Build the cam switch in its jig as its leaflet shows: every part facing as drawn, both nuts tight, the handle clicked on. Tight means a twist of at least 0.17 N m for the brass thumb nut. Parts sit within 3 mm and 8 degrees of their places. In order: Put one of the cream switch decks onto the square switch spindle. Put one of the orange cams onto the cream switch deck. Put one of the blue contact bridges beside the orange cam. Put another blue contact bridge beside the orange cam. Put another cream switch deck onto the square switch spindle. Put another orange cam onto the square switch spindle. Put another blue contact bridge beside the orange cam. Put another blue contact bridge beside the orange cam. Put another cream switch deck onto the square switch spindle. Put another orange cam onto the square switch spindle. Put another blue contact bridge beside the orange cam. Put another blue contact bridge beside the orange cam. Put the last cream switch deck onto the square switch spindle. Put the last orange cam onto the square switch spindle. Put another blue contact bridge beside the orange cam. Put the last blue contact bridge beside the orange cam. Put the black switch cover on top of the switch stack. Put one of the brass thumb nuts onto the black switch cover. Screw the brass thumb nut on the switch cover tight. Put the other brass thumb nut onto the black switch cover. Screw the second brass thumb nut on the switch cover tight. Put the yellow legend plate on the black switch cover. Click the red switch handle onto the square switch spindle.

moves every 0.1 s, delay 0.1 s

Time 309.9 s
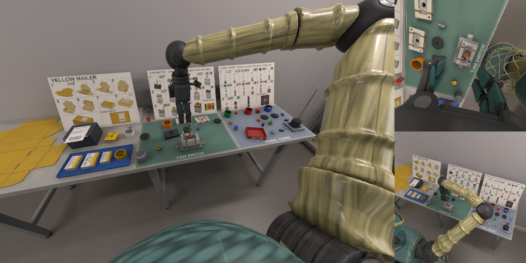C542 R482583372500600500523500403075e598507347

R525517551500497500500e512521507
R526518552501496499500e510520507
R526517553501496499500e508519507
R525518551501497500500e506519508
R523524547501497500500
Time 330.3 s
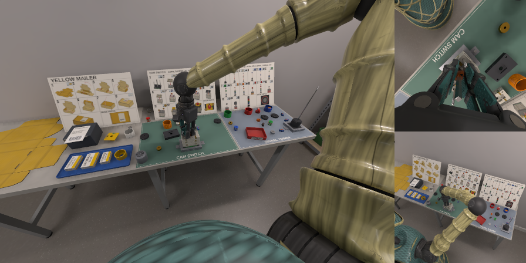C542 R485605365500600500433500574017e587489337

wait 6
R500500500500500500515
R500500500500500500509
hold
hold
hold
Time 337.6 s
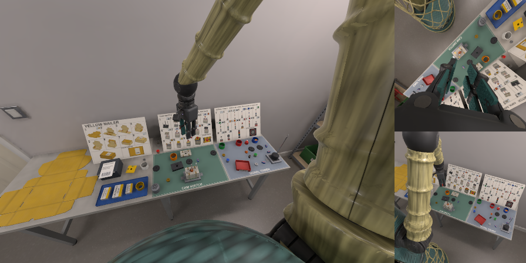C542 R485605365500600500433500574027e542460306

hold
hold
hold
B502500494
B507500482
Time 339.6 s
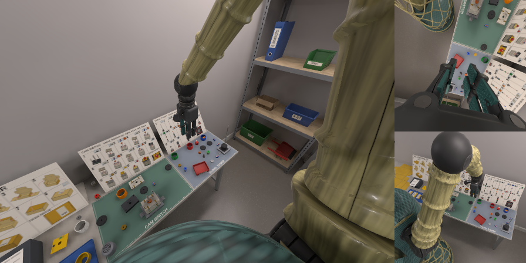C542 R485605365500600500433500574027e541460305

hold
hold
hold
hold
hold
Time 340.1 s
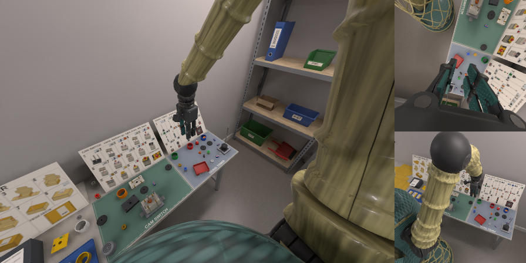C542 R485605365500600500433500574027e541460305

hold
R501501501500500500511
R504506504500497500500
R509513509500494500500
R516523517500490500500
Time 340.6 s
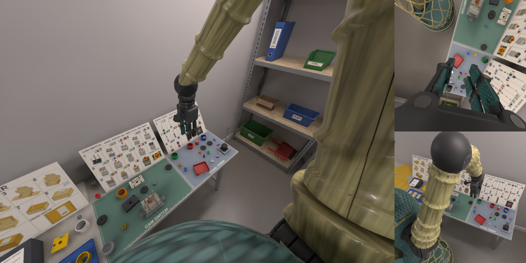C542 R486606366500600500431500573038e541460307

R522530523500486500500
R525535526500484500500e517522539
R527538528500483500500e519526540
R527539528501483500500e518528538
R527538528501483500500
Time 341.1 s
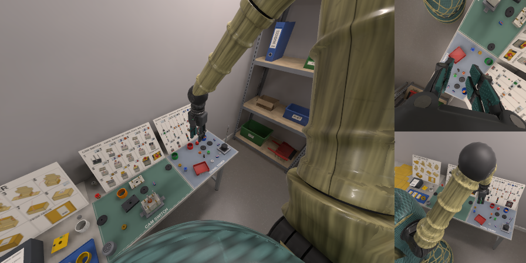C542 R498623379500600499415500552038e549471326

R528538528501482500500
R528539528501482500500
R527538529501482500500
R527538529501482499500e522535530
R528538528501483499500e523536528
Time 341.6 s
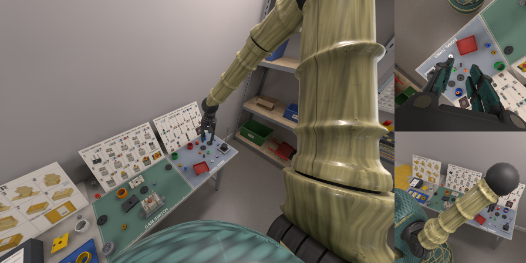C542 R513644394499600499402499521038e561489345

R528538527501483500500
R526536527501483500500
R524534526501484500500
R520529522501486500500
R517524518501489500500
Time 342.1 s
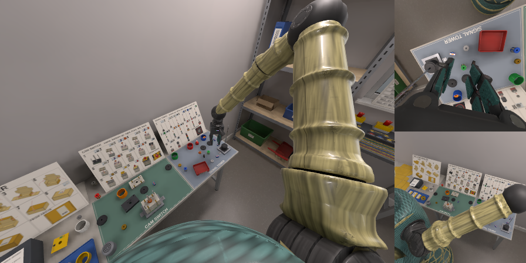C542 R528665409500600499401500489038e574509358

R512516513501492500500
R507510508501495500500
R503504504
R501501501500499500500
hold
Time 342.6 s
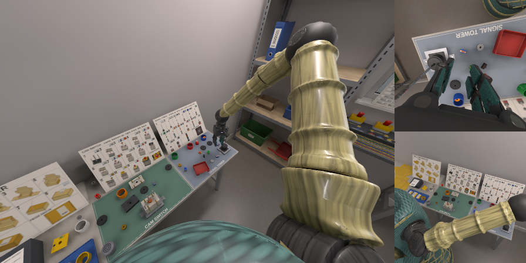C542 R534674416500600500403500476038e579519362

hold
hold
hold
hold
R501505493e498500501
R502512486e495501502
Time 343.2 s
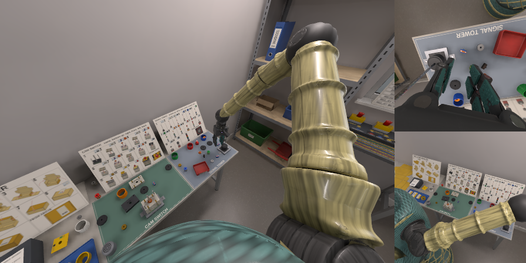C542 R534674416500600500403499475038e580519362

R504520479e491503504
R504526474500501499500e487505506
R504528477
R503527484
R501521492
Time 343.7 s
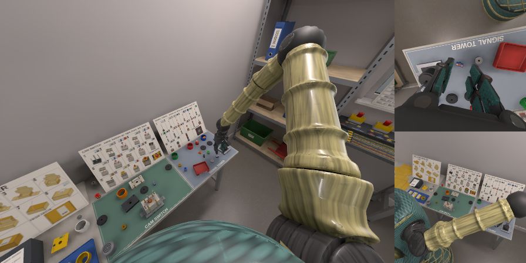C542 R536686405500600500403500476038e574522365

R500515496
R500507499
R500502499
hold
hold
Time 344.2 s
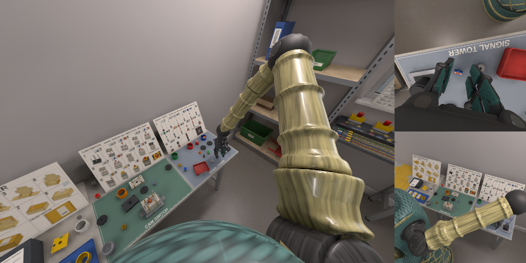C542 R537693403500600500403500476038e570526368

hold
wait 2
R499506500501500500493
R499513500
R500517500
R500518500e498516507
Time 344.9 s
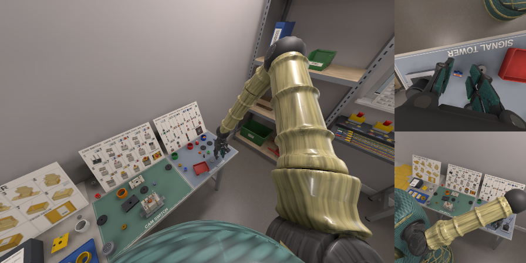C542 R537697403500600500403500476038e568527369

R500515499e500513505
R500510499e497509504
R500505500e497504502
R499501500e499501501
Re500500500
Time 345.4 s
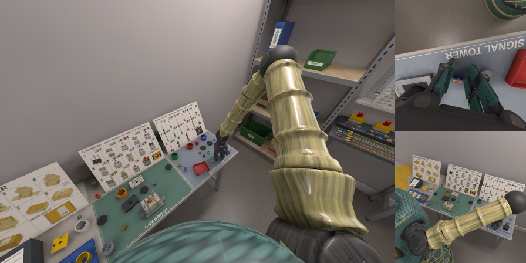C542 R537703403500600500403500476031e567533372

R500499500500499501483
hold
R500500500500500500500
hold
hold
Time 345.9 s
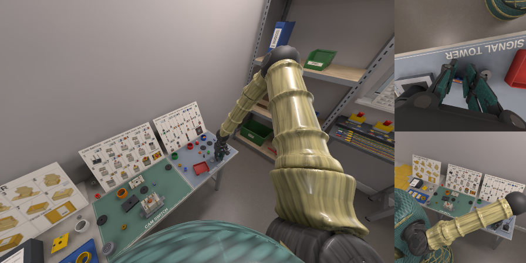C542 R536703403500600500403500475023e568534372

hold
R500489499
R500477499
R498461499
R496451497500499500500
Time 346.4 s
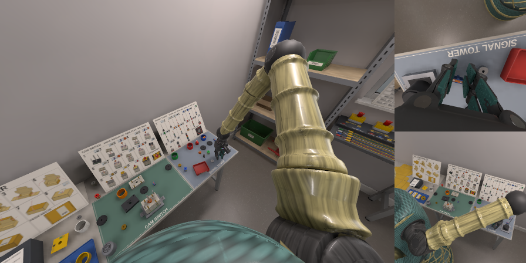C542 R537696403500600500403500475023e569529370

R488447491499494500500
R478452483499488499500
R466465474500482499500e491472486
R457478467499477500500e481481492
R454488464499475500500e471486497
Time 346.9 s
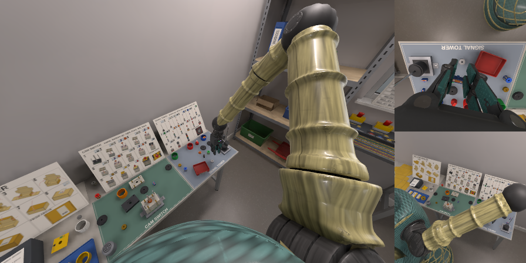C542 R525672394500600501411501455023e571510360

R452493462499474500500e467490499
R452495462500474500500e465492499
R452495461500474501500e464493498
R452494461499473501500e464494497
R452494462499473500500e465496497
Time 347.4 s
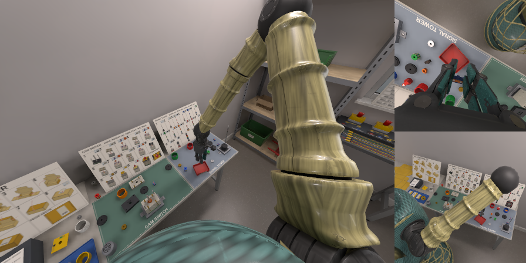C542 R499669374500600501444501417023e551503358

R452495462499474500500e465498497
R453495462499474501500e465498496
R453494462500474501500e466499496
R453494463500474501500
R453495463499474501500
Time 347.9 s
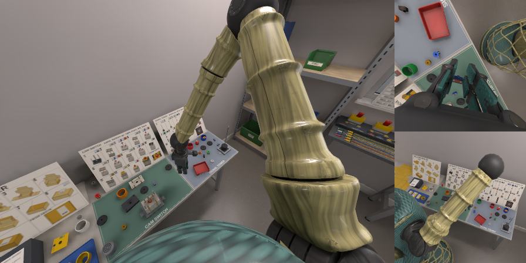C542 R473666353501600501491501400023e529501355

R452495462499474501500e468505495
R452495462500474500500e468507495
R453494463500474500500
R455494464499475501500
R458496466499477501500
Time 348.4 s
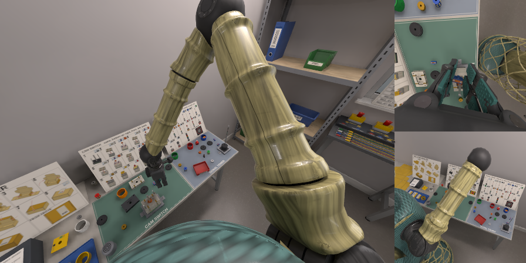C542 R446662332501600501541500409023e510503352

R465498472500481501500e476510498
R473501479500485501500e481511500
R484507487499491501500e484510500
R493511495499496500500e488510500
R497508499500498500500e493506500
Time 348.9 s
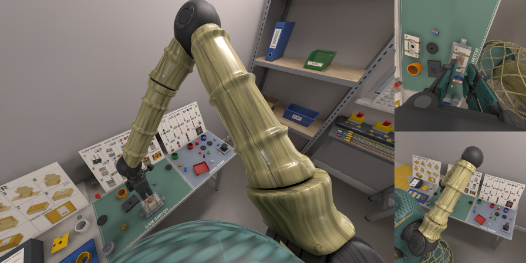C542 R432664320500600500565500424023e496509350

hold
R501500499
hold
R500500500
hold
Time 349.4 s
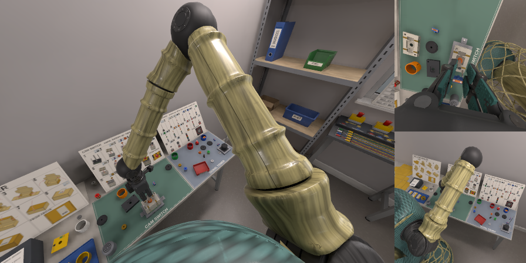C542 R431665320500600500566500425023e494510350

hold
hold
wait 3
R500507500
R500515501
R500519501
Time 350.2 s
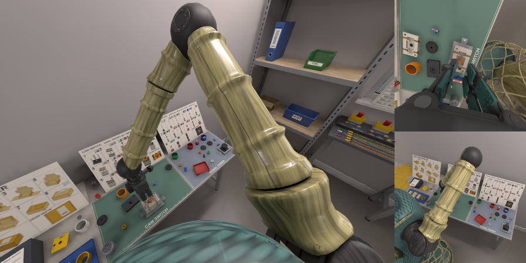C542 R431666320500600500566500424023e493511350

R499519500
R500519500e489513502
R500519500
R500517500
R500513499
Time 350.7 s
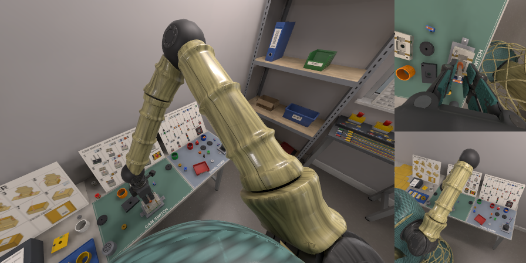C542 R431677321500600500565500424023e487518351

R500507499
hold
hold
R500500500
hold
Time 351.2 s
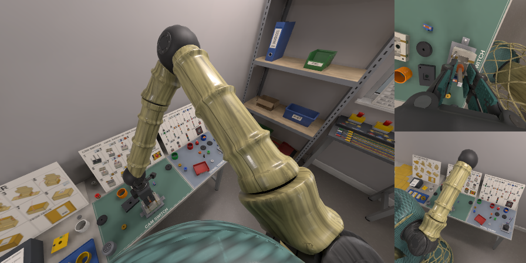C542 R431681320500600500566500424023e484520351

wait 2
R499501500
R498502499
R499503499
R500503500
hold
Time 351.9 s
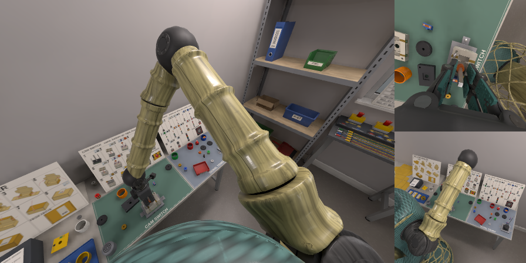C542 R431682320500600500566500424023e483521351

hold
R500500500
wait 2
R500501500
hold
R500502500
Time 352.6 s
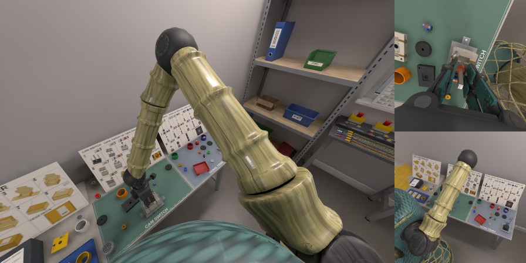C542 R431683320500600500566500424023e483521351

R500502500
R501503500
R501504500
R500503500
hold
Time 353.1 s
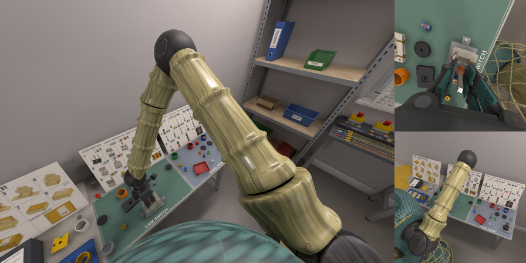C542 R431684320500600500565500424023e482522351

hold
R500501500
R500502500
R500502500499499500500
R500502499
hold
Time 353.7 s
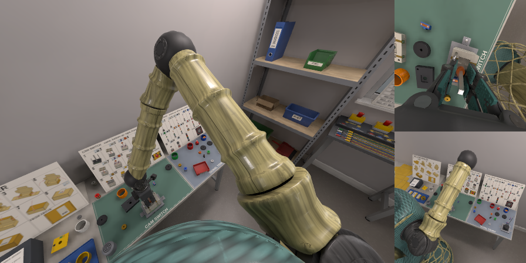C542 R431685321500600500566500425023e482523351

hold
R500500500
hold
R500500500
hold
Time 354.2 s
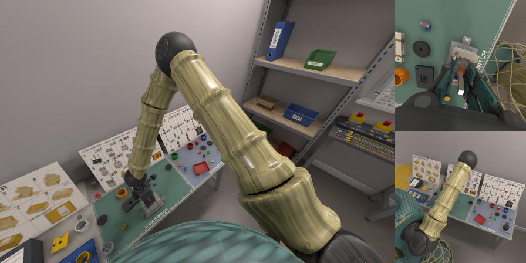C542 R431685321500600499566500425023e482523351

R500500500500500500515
R500500500500500500508
hold
hold
hold
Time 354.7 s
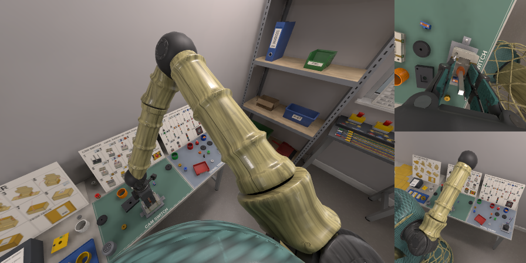C542 R431685321500600499566500425031e482523351

hold
R500491500
R500480500
R500466500e520477499
R500457500500501500500e528472499
R503458503500503500500e531474500
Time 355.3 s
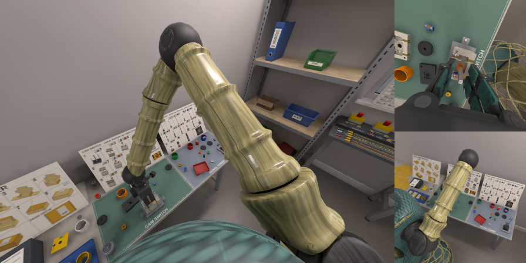C542 R431677321500600500566500425031e487517351

R506465507500505500507e530479501
R513479517500513500500e529485504
R522492528500522500500
R530500538499528499500
R534503544499532499500
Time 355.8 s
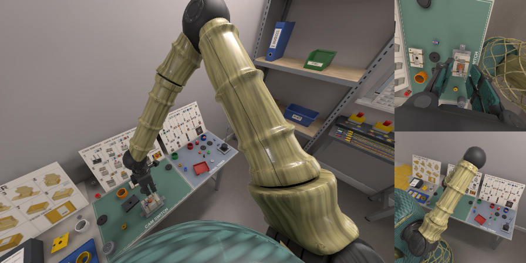C542 R437661328499600500549501413038e503506351

R536505546500534500500e528495506
R536505545501535500500e527496506
R536504545501535499500e526497505
R535504545500534499500
R535505545500534499500
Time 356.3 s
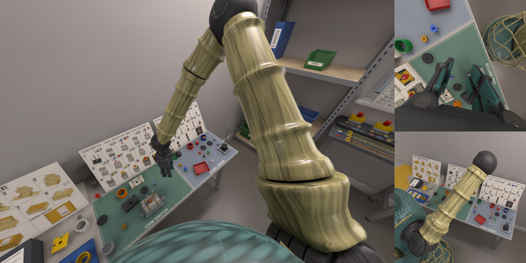C542 R457663353499600500487500401038e520503355

R536504545500534499500
R536504545501534499500e525502506
R535504546501534499500e522503506
R536505545500534499500e520504505
R535505545501534499500e520506505
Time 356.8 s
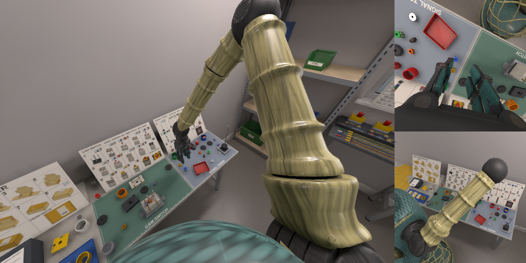C542 R477666378500600499428499430038e534505359

R535505545501534499500e518508506
R536504545501534500500
R536504545501533500500
R535505545500534499500
R535505545500534499500
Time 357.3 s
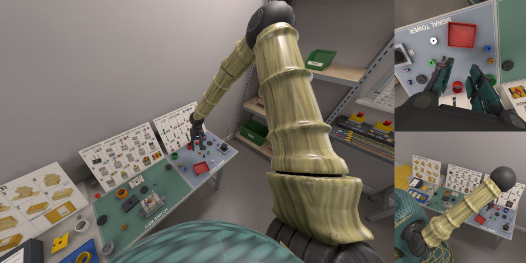C542 R497668403499600500401499489038e546509362

R536505545501534499500e513513507
R536504544501534499500
R536504545501534500500
R535504545501534500500
R534505544501534499500
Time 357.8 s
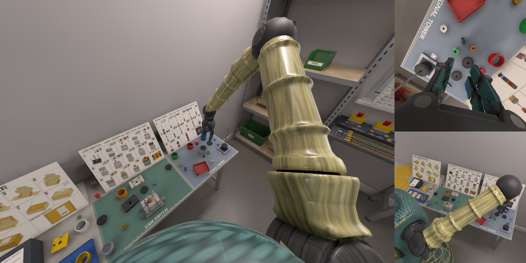C542 R517671428500600499415500553038e553517366

R534504544500533499500e505521510
R533504542501531500500e507522510
R529504535501526500500e503519508
R523503529501522499500e500517507
R515501520501516499500e499512505
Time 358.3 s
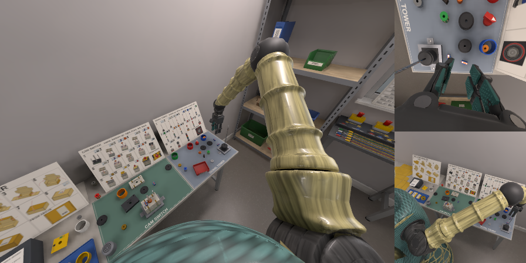C542 R535674451499600499460500592038e556529371

R510500513501510499500
R505500506501505500500
hold
hold
hold
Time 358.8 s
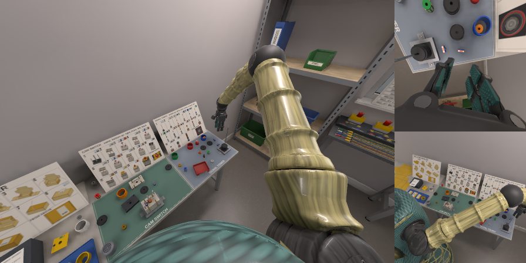C542 R541674458499600500477500597038e556533373

hold
hold
hold
hold
R499500499500492500500
R498502499500483500500
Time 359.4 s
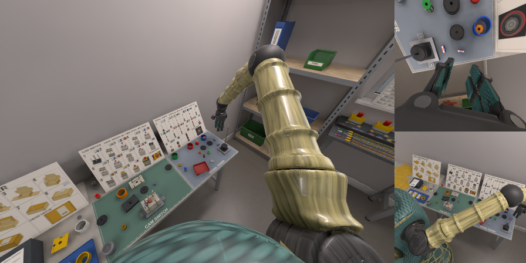C542 R541674458500600500475500597038e556533373

R497503498500473500500
R496504498500464500500
R495505498500459500500
R495505498500457500500e520511501
R495505497500456500500e521512501
